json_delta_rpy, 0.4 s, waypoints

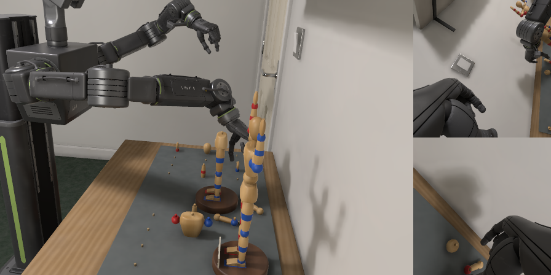R 686 -179 120, -2 -21 -98, 100 -3 -1, 32, tips 12 9 104, 12 69 105, 6 37 62, -8 34 56, -18 33 50. L 542 167 371, 42 1 -91, -72 61 -33, 17, tips 13 -19 104, 12 -60 105, 6 -37 62, -8 -33 55, -18 -33 50. Base. Camera 672 -1070 538, -10 92 -38, 99 13 6

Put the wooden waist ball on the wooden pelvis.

{"right": {"position": {"x": 39.6, "y": 5.8, "z": -73.1}, "rotation": {"roll": 2.1, "pitch": -0.5, "yaw": 1.8}, "thumb": {"thumb_x": 0.1, "thumb_y": 0.0, "thumb_z": 0.0}, "index": {"index_x": -0.1, "index_y": 0.7, "index_z": 0.4}, "middle": {"middle_x": 0.0, "middle_y": -0.1, "middle_z": -0.7}, "ring": {"ring_x": 0.0, "ring_y": 0.1, "ring_z": 0.0}, "little": {"little_x": -0.4, "little_y": 0.8, "little_z": -0.5}}, "left": {"position": {"x": -0.1, "y": 0.0, "z": -0.1}, "rotation": {"roll": -0.1, "pitch": 0.0, "yaw": 0.0}, "thumb": {"thumb_x": 0.2, "thumb_y": -0.6, "thumb_z": 0.0}, "index": {"index_x": -0.1, "index_y": 0.2, "index_z": 0.0}, "middle": {"middle_x": 0.0, "middle_y": 0.0, "middle_z": 0.1}, "little": {"little_x": 0.2, "little_y": 0.1, "little_z": -0.3}}, "base": {"forward": 0.0, "left": 0.1, "turn_left": 0.0}}
